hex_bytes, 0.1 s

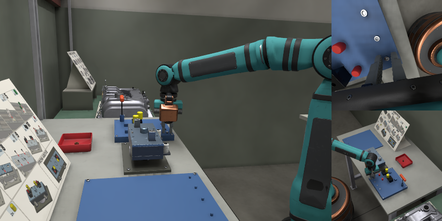R 16 324 1020, 0 100 0, 100 0 2, 18. Camera 1241, 1 23 97, 100 -3 0

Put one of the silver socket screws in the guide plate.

7FD803807800800800FEF
